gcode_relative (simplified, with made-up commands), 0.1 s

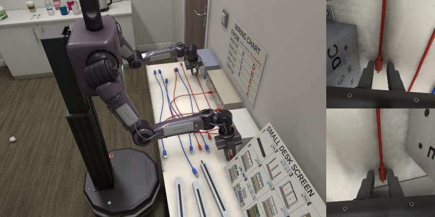R 586 -339 768, 18 -26 -95, 98 -1 19, 23. L 595 396 771, 21 26 -94, -98 2 -21, 23. Base. Camera 210 -1009 1699, 8 75 -65, 99 -14 -4

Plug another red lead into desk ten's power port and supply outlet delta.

T1 G91 G1 X-4.6 Y0.4 Z-1.0 A-0.1 B3.2 C0.0 S22.5
T2 G91 G1 X-4.7 Y-0.5 Z-0.9 A0.2 B3.3 C0.0 S22.5
